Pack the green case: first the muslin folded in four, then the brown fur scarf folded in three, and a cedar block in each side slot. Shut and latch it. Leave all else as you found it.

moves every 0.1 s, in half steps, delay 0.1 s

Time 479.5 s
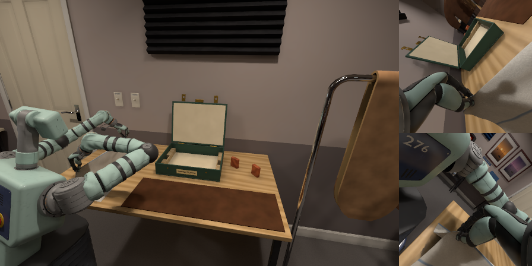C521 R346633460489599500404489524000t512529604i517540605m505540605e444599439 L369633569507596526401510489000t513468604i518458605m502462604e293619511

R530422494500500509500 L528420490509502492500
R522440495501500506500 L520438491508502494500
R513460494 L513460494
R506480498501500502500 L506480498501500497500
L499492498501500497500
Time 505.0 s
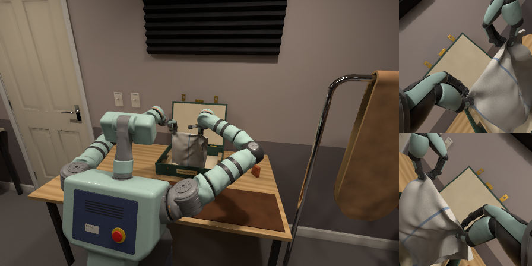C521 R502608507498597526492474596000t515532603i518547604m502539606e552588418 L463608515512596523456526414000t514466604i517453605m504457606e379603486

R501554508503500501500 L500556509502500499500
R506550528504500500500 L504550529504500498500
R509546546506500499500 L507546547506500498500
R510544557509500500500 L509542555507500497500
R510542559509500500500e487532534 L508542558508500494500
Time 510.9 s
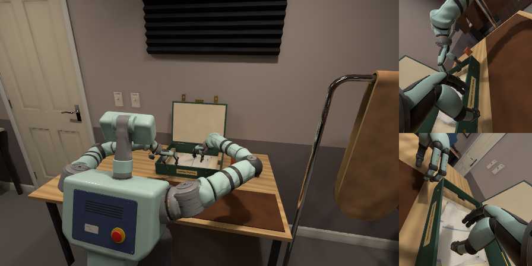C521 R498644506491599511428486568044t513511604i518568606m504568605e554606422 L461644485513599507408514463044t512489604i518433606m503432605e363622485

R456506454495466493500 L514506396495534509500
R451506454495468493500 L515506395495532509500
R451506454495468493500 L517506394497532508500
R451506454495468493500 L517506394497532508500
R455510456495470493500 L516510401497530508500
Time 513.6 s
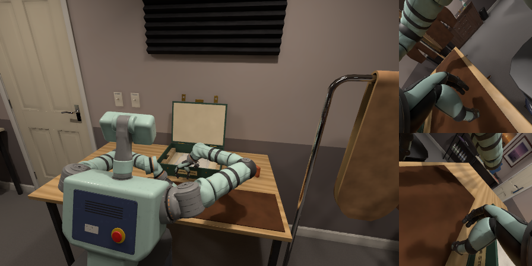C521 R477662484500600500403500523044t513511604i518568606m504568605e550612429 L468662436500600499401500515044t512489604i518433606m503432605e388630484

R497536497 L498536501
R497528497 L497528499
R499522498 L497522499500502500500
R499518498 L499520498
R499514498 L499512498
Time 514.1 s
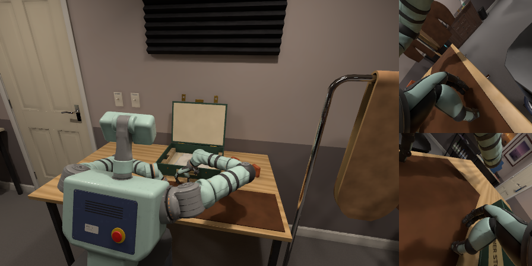C521 R477672484500600500403500523044t513511604i518568606m504568605e550618429 L468672436499600499401500516044t512489604i518433606m503432605e386638482

R499508498 L497506497
L497502499
hold
L499500498t501501500
Lm501500500
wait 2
Rt500505500i500495500m500495500 Lt501495500i500505500m500505500
hold
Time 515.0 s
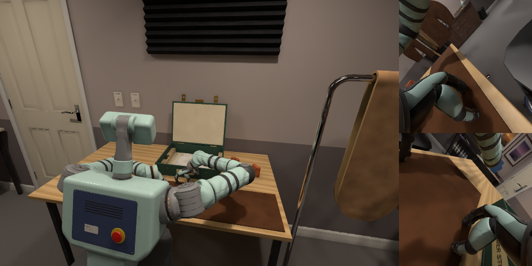C521 R477673484500600500403500523044t513511604i518567605m504568605e550619429 L468673436500600499401500516044t512489604i518433606m504432605e385640482

Rt500505500i500495500m500495500 Li500505500
Rt500505500i500494500m500495500 Lt500495500i500506500m500505500
Ri500494500m500495500 Li500506500m500505500
Rt500505500i500494500m500495500 Lt500496500i500506500m500505500
Rt500505500i500494500m500495500 Lt500495500i500507500m500505500
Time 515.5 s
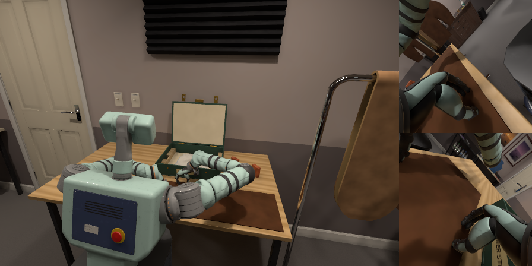C521 R477673484500600500403500523033t513515605i518561606m504561605e550619429 L468673436500600499401500516033t512484605i518439606m503439605e385640482

Rt500505500i500494500m500495500 Li500507499m500505500
Rt500505500i500493500m500495500 Lt501495500i500508499m500505500
Rt499506500i500493500m500495500 Lt501495500i500507500m500505500
Rt499506499i500492499m500495500 Lt501494500m500505500
Rt499506499i500492499m500495500 Lt500494500i500506500m500505500
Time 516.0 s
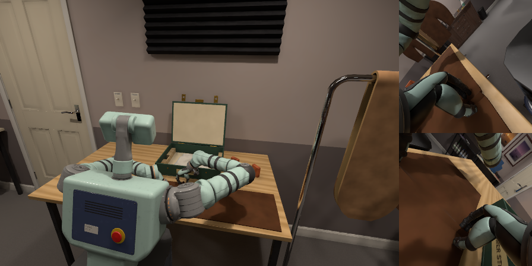C521 R477673484500600500403500523021t513520605i518553606m504554605e550619429 L468673436500600499401500516020t512480605i518447606m503446605e385640482

Rt500506499i500493499m500495500 Lt500494500i500508499m500505500
Rt500505500i500494500m500495500 Lt500494500i500508499m500505500
Ri500494499m500495500 Lt500493500i500508499m500505500
R499502498t500505500i500492498m500495500 Lt500492499i500507498m500506499
Rt500506500m500495500 Lt500491499i499507498m500506499
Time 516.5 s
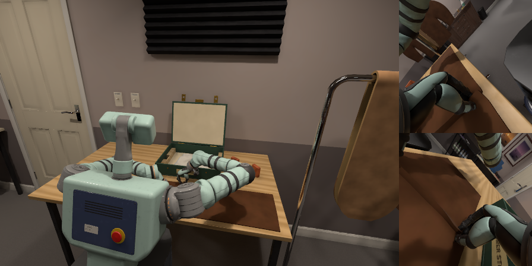C521 R477673484500600500403500523007t513526605i518545606m504546605e550619429 L468673436500600499401500516008t512474606i518455606m503452606e385639482

Rt500507500i499498500m500495500 Lt501496499m500507499
Rt500503499m500494499 Lt501491498i499502499m500503499
Rt500509498i499494498m500497499 Lt502482495i499508497m501506497
Rt501518495i499489496m500495497 Lt503475491i498512495m501508496
Rt502525491i498485493m500493496 Lt503472489i498514493m501509495
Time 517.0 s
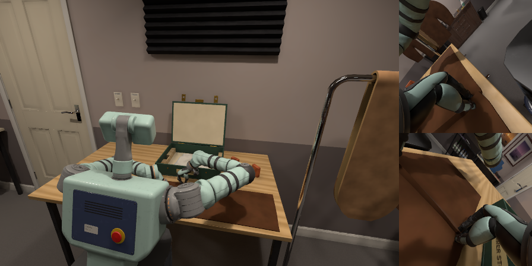C521 R477673484500600500403500523004t513526606i518543606m504542606e550619429 L468673436500600499401500516004t512473606i518459605m503455606e385639482

Rt502526490i497484493m500492496
Li495513494m500506497
Rt502525490
Rt502526490i496485493m502492496
Li497514493
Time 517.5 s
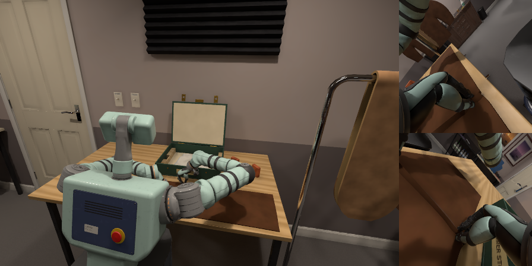C521 R477673484500600500403500523000t513528605i519541605m502541605e550619429 L468673436500600499401500516000t512470605i519459605m503458604e385639482

R497496499 L497494499
R496486500501500502500 L494484501
R491468500 L490466502499498498500e489488505
R485446500502500504500m502491495 L485446500498500496500e484474509
R480432500 L478434501498500496500
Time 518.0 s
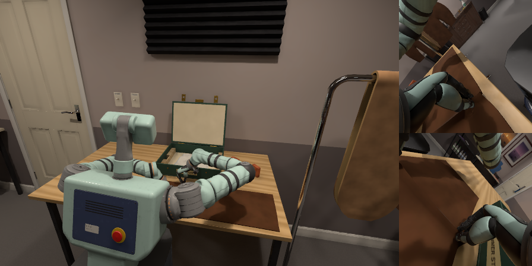C521 R476668485499600501403499523000t513528606i519541605m502542606e550617429 L467668437500600498401501515000t511470605i518458605m502458604e384638483

R478426501502500504500 L477428501498500496500
R477426503502500504500 L478426501498500496500
R479426502502498504500e490464511 L479426502497500497500
R479426502502500504500 L477428503497500497500
R477426501502500504500 L477428501498500496500
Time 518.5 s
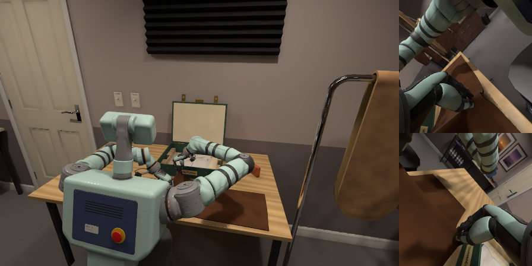C521 R470649485496600502403495522000t513528606i519541605m504542606e548608431 L461648437504600496401505515000t511470605i518458605m502458604e380623486

R470426502502500506500 L472428501498500496500
R467430504 L467430504498500496500e460464498
R463434505502500504500 L463434505498500496500
R461436506501500506500 L459436507497500497500
R459436507 L459436507497500497500
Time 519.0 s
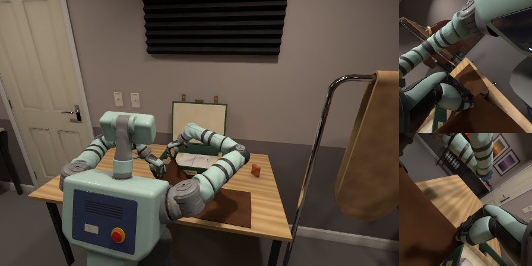C521 R462630487492600504403491522000t513529606i519541605m504542606e543599435 L452630439508600495402509515000t511470605i518458605m502458605e370609486

R459434507502500504500 L459436507498500496500
R461436506504500505500 L461438506498500496500
R463440505502500506500 L463440505498500496500
R471450504502500504500 L469450503
R481466502 L479466502499500498500
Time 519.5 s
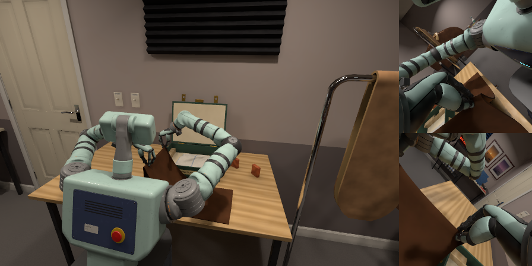C521 R451613489488599504403487522000t513529606i519541605m504542606e535591440 L442613441513599494402513515000t511470605i518458605m502458605e356600482

R489482500501500502500 L491482500
L497492499
hold
hold
hold
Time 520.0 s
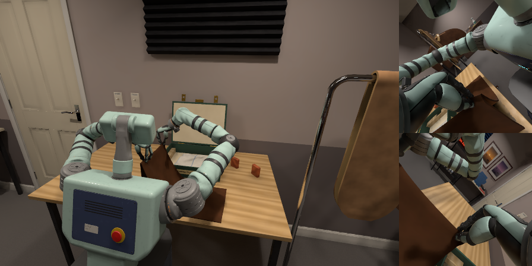C521 R449610490487599505403486522000t513529606i519541605m504542606e532589441 L440610441513599493402514514000t511470605i518458605m502458605e352598481

hold
hold
R501496497 L501498497
L503498497
R501498497
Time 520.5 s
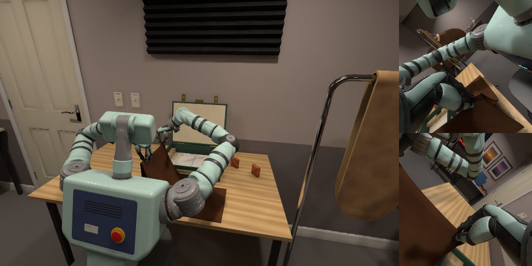C521 R449610490487599505403486522000t513529606i519541605m504542606e533589441 L440610441513599493402514514000t511470605i518458605m502458605e353598481

R501498497
hold
hold
hold
hold
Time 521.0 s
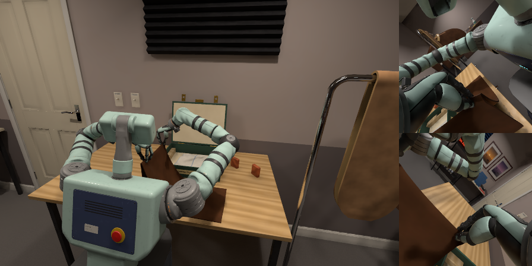C521 R449610490487599505403486522000t513529606i519541605m504542606e533590441 L440610441513599493402514514000t511470605i518458605m502458605e353598481

hold
hold
hold
hold
hold
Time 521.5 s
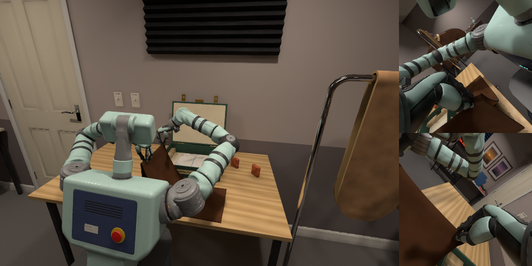C521 R449610490487599505403486522000t513529606i519541605m504542606e533590441 L440610441513599493402514514000t511470605i518458605m502458605e353598481

hold
hold
hold
hold
hold
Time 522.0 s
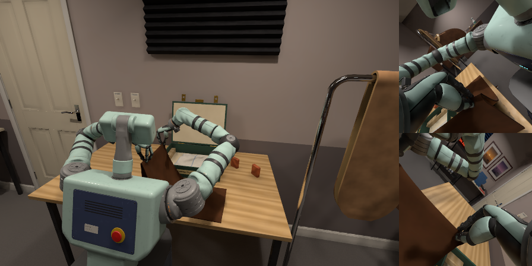C521 R449610490487599505403486522000t513529606i519541605m504542606e533590441 L440610441513599493402514514000t511470605i518458605m502458605e353598481

hold
hold
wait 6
R511498495 L511500495e517510508
R525500491e517504488 L526502491
R547504488e528504479 L546504486
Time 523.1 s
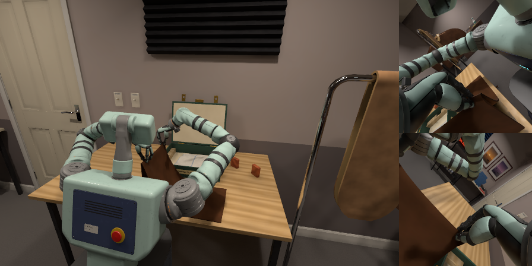C521 R450610489487599505403486522000t513529606i519541605m504542606e533590440 L441610441513599493402514514000t511470605i518458605m502458605e354598481

R563506485 L563506484
R573510483 L571510482
R575510483 L575510483
R575516483 L575516483498500496500
R573520483499500498500 L573522481499500494500
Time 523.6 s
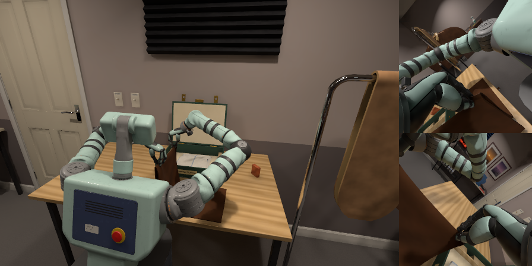C521 R467613486486599505404485522000t513529606i519541605m504542606e545593431 L458613438512599493402513515000t511470605i518458605m502458604e373597485

R573528483498500496500 L573528481501500493500e572534501
R573534481 L573532483499498492500
R573536483498500496500 L573536483499498492500
R573538483498500494500e526514458 L573540481500500491500
R569540483e522512460 L569544483500500489500
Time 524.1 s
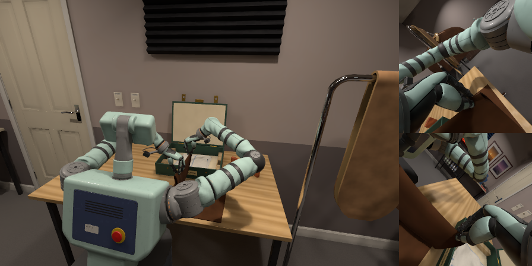C521 R488622482488599505403487522000t513529606i519541605m504542606e555599418 L479622434517598492403518514000t511470605i518458605m502458605e393603484

R565546485498500496500e518516466 L565546483500498489500
R562550486 L561550484500498489500
R559554485498500496500 L559556485500500489500t504475490
R559556485498500494500 L557558486500500489500
R557556486 L557558486500498489500
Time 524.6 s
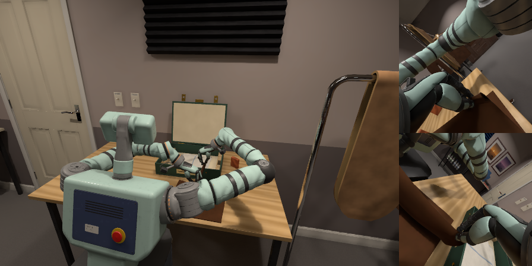C521 R507636478490599504403490523000t513529606i519541605m504542606e561603407 L498636430525597492404526514000t511469605i518458605m502458605e408618480

R554556488500500496500 L555558485
R552556488500500496500 L551558487499500494500
R547558488498500496500 L547560488
R545558489498500494500 L544560490500500496500
R542556491 L542558491
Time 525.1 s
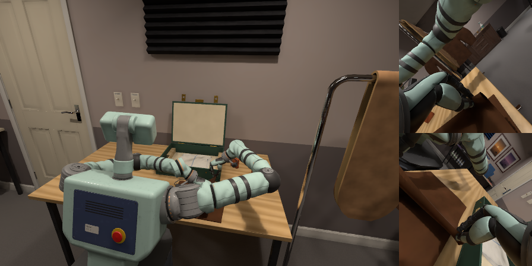C521 R523653475493600503403493523000t513528606i519541605m504542606e564608400 L514653427530595491406531514000t511469605i518458606m502458605e417632473

R537554490500500496500e502516499 L539556490
R531546491e501512502 L533550490e520522476
R524536494 L523538492501500497500e516502487
R514522496499500498500 L512524497e510490493
R505512496 L506512498e506490498
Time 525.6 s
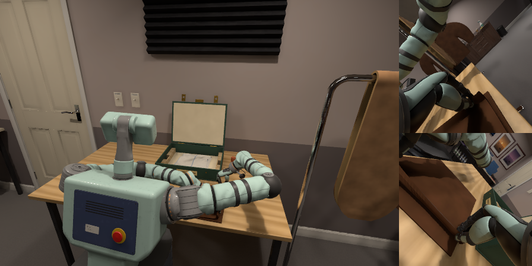C521 R533668474496600502403495522000t513528606i519541605m504542606e564611399 L524668425531595492406532514000t511469605i518458606m502458605e423638466

Rt501518493i498492496m500497497 L501504497t503484493i499509496m501501498e504494498
R499498498t500503497i499507500m499509499 Lt502499498i500493500m501491500
Rt499493499i499514500m500515500 Lt502510499i499485500m501487500
Rt499490500i498516500m500514500 Lt502512500i499484500m501486501
R497496499t500490500i498515499m500511500 Lt501512500i499488499
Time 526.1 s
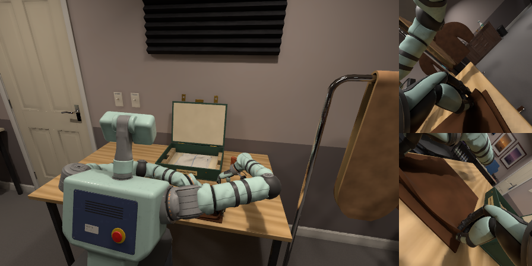C521 R534670473496600502403496522007t513528604i519547605m503549605e564612399 L525670425531595492406532514007t512470604i518451606m503450605e424637466

Rt500496500i499507500m500504500 Lt501509500i500496499
Ri500501500 Lt501507500m500499500
Li500501500
hold
Lt500503501
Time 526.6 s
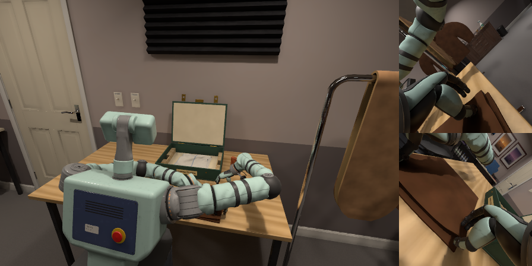C521 R534670473496600502403496522026t513520604i518559605m503559605e564612399 L525670425531595492406532514028t513482604i518441605m504441605e424637466

hold
hold
Lt499502501
hold
R496496500 Lt499501501
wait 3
R497486499t500497500i500503500m500503500 L497488499t499504500i500497501m500497500e502488504
R497474499 L497476499m500498500e503474507
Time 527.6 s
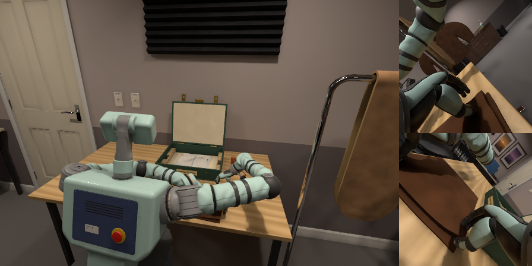C521 R534670473496600502403496522026t513520604i518559605m503559605e564612399 L525670425531595492406532514027t513481605i517442605m504441605e424637466

R498460496t500494500i500506500m500505500 L497462499500498500500t499508499i500494500m500495500e504468509
R498450496499502498500t500498500i500502500m500502500 L494450501500496500500t500501500i500499500m500499500
R498452496499510498500t500497500i500503500m500503500 L483452512501490502500t500502500i500497500m500496500
R500460496499518498500t500498500 L475460522501484506500t501500500i500498500
R502472495498524496500i500502500m500502500 L466470532498476510500
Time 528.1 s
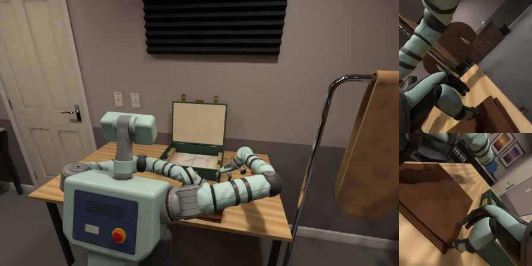C521 R534660473497600502403497526036t513515604i518564605m503563606e565608397 L524660427531595493406532510037t512486605i518437606m504437605e424629469

R504480494496530495500t500498500 L459480542498470512500t500501500i500498500
R502482495497534497500 L456484543499468513500i500499500
R502482495497534497500i500501500m500501500 L454484544499466513500t500501500i500499500m500499500
R504484494496532495500 L454482544499466513500
R506484493498532494500t500499500 L456482545499468513500
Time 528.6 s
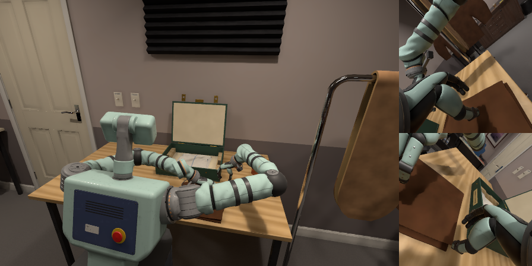C521 R536655472501600499415501552040t512513604i518566605m503566606e565603390 L513655438522598499404521483041t513487605i518434606m504434605e418623474

R504484494498534494500 L456484545499468513500
R501484493497534497500 L456486545497466514500
R499486494497532497500 L458488544497466514500
R498492496496532495500 L461492545497466514500
R494498501496534495500 L466500547495466513500
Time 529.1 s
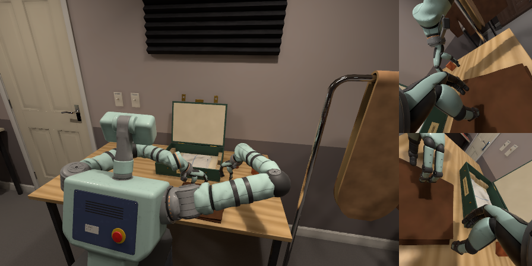C521 R537651470504600495436507576041t512512604i518566605m503566606e564598385 L501651451510599501412510453041t513488605i518434606m504434605e412614478

R490504502495532498500 L472506547493468509500
R486508502496532500500 L475508548491468510500
R484510503496534500500 L475510548491466510500
R486510502495534498500 L476510545491466508500
R486510502495532498500 L476510545491468508500
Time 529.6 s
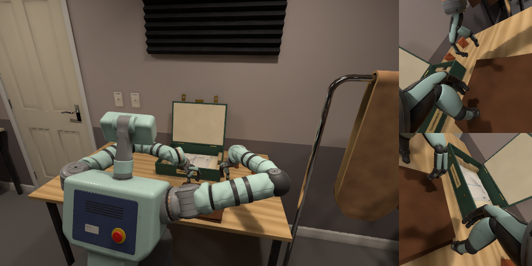C521 R535654471503599489463512592041t512512604i518566605m503566606e564598385 L493654464500600495431497427041t513488605i518434606m504434605e408609480

R484510503495532498500 L475510548491468510500
R486510504495532498500 L477510547493468509500
R486510504495532498500 L478508545492470508500
R486508502496528500500 L478508540492472508500
R489504500497520499500e497498519 L482506530496478506500
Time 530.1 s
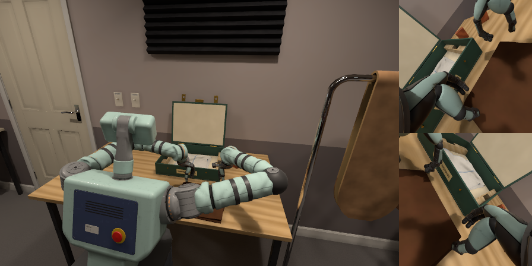C521 R532658472501598482494518598041t512512604i518566605m503566606e564600390 L486657477495599485457485411041t513488605i518434606m504434605e406607481

R493502499499514498500e497496514 L489502516497486503500
L493498505
hold
R497496499
hold
hold
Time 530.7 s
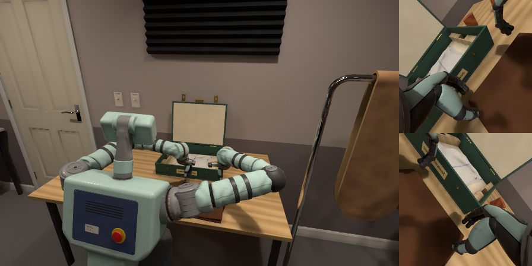C521 R530659472499598481505519598041t512512604i518566605m503566606e564599392 L484659481494598482468481407041t513488605i518434606m504434605e405606481

hold
hold
hold
L496496500
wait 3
R501508502 L499510503
R502522506 L501522506
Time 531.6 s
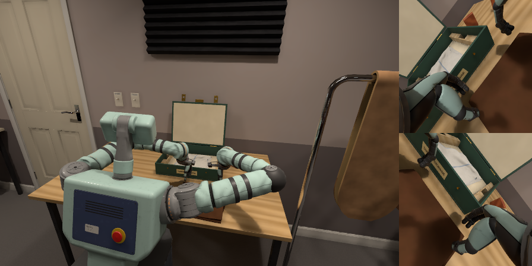C521 R530659472499598481505519598041t512512604i518566605m503566606e564599392 L484659481494598482468481407041t513488605i518434606m504434605e405606481

R502534510 L504534509
R502538510 L504540509
R502534504500500500500 L501534506
R498528501 L498528501
R497522499 L499522498
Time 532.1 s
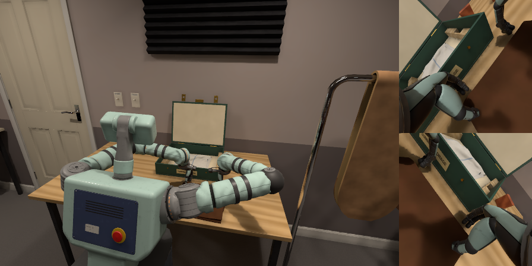C521 R531669475499598481505519598041t512512604i518566605m503566606e564603395 L485669484493598482468481407041t513488605i518434606m504434605e406612481

R497518497 L499518498
R499512498 L497512499
R497508499 L497508497
Rm500501500
R499506498i500502501m500502500 L497506499
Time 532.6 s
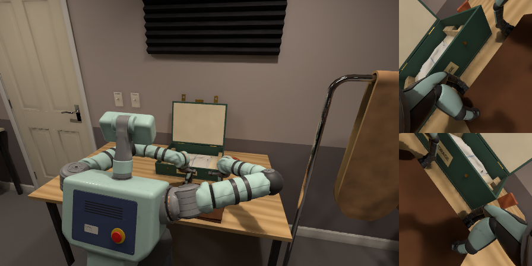C521 R531673475499598482505518598041t512512604i518566605m503565605e564605396 L485672484494598482468482407042t512488605i518433605m504434605e406615481

Rt501500500
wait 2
Rt501505500i500495500m500496500 Lt500495500i500505500m500505500
hold
Rt500505500i500495500m500495500 Lt500494500m500505500
Rt500505500i500495500m500495500 Lt500495500i500505500m500505500
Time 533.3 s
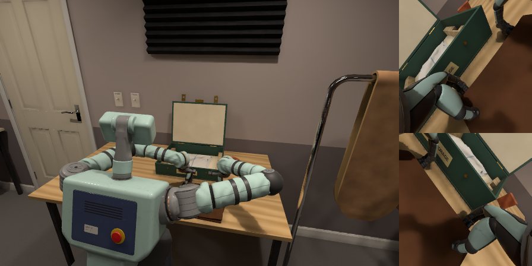C521 R531673475499598482505518598038t513513605i518564605m503564605e564606396 L485673484494598483468482407038t513486605i518435605m504437605e406616481

Ri500495500m500495500 Lt500494500i500505500m500505500
Rt500505500i500495500m500495500 Li500505500m500505500
Rt500505500i500495500m500495500 Lt500493499i500505500m500505500
Rt500506500i500495500m500495500 Lt500493499i500505500m500505500
Rt500507500i500495500m500495500 Lt500497499i500505500m500505500
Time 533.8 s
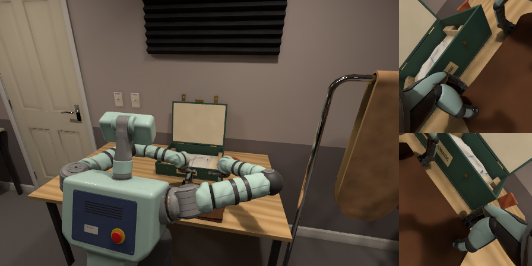C521 R531673475499598482505518598029t513516605i518559605m503557605e564606396 L485673484494598482468481407029t513483605i518440605m504444605e406616481

Rt500502499i500495500m500495500 Li500505500m500506500
Ri500495500m500495500 Li500505500m500506500
Ri500495500m500494500 Lt500499500i500505500m500506500
Rt500502500i500495500m500494500 Li500505500m500506499
Rt500502500i500494500m500494499 Li500505500m500506499
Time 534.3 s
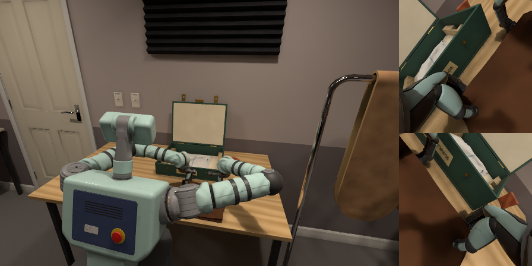C521 R531673475499598481505519598023t513516604i518552605m503550606e564606396 L485673484494598482468481407021t512483604i518447605m504452606e406616481

Ri500494500m500493499 Li500505500m500506499
Ri500494500m500494500 Li500506500m500505500
Ri500493499m500494500 Li500506500m500506500
Ri500493498m500494499 Li500506499
Rt500504500i500497499m500498499 Li500507499
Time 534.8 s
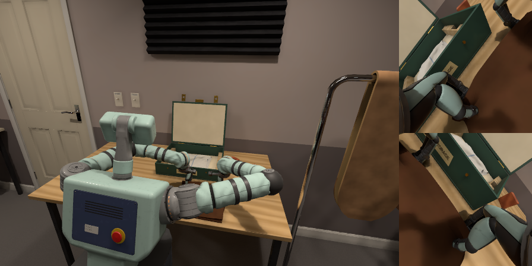C521 R531673475499598481505519598015t513516605i518545606m503542606e564606397 L485673484494598482468481407015t512483605i518454606m504458606e406616481

Rt501513498i499494497m501496497 Li500506498
Rt501521496i499490496m501494497
Rt502525493i498487494m501492496 Lt501487498i499505498m500505497
Rt502524493 Lt502479496i498509497m500507496
Ri498490495m500492496 Lt502473493i498513494m501509495
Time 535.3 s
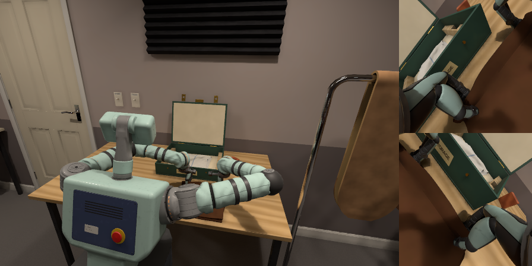C521 R531673474499598481505519598006t513520604i518538604m504539605e564606396 L485673484494598482468481407012t512484605i518459605m503461606e406616481

hold
Rt502524493i497489494m499492496 Li499513494
Ri499488494 Lt503475492
hold
Lt503474492
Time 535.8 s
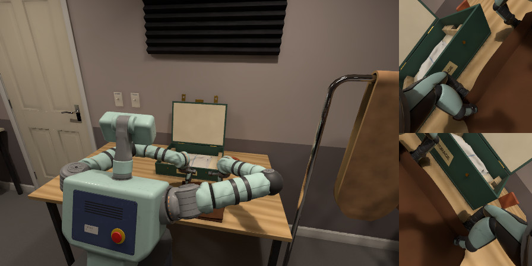C521 R531673474499598481505519598005t513520604i518537604m505538606e564606397 L485673484494598482468480407007t512481605i517461605m503461606e406616481

Li498513493
R499498498 L497498499502500499500
R498490496502500499500 L497490497
R499478492504500500500 L495478493504500498500
R496466486506500499500t502524493 L494468487507500497500i497513494
R493458479508500499500 L493458479509500496500
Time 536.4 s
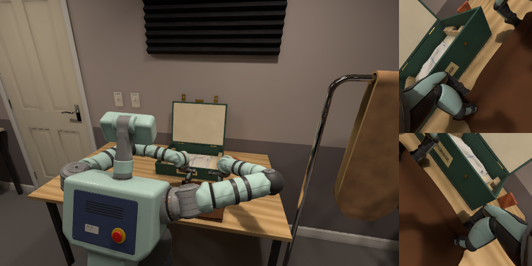C521 R531671474499598482505518598004t513521605i517537604m505538606e565605395 L485671483494598483468482407007t512480605i519461604m503461606e406614481

R493454475510500498500 L492454473510500498500t502474492
R493454468511500500500t502524492 L491454469510500498500
R490454461513500499500 L490454463511500495500
R491456458513500499500i498487493 L489454459511500495500i497514493
R491458460511500500500 L489458459512500497500
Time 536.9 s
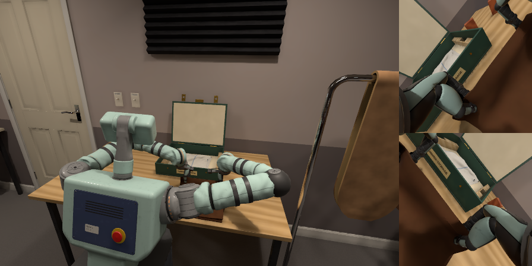C521 R530660467500600492505508600004t513522605i517538604m505538606e564597383 L484660476498600493468492406006t512479605i518461605m503461606e406604480

R493466468509500500500 L491468469510500498500
R493478479507500501500 L493478479506500498500
R495488489 L495488489502500499500
hold
hold
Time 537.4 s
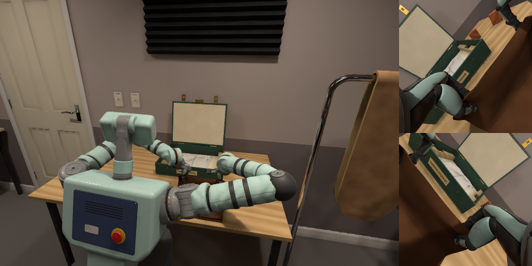C521 R528652460500600500505500600004t513522605i518538604m505539606e562592372 L482652469500600500468500405006t512479605i519461604m503460607e407596478

hold
hold
hold
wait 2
R499500503 L500504504498500501500
R500504504497500499500 L502512514496500502500
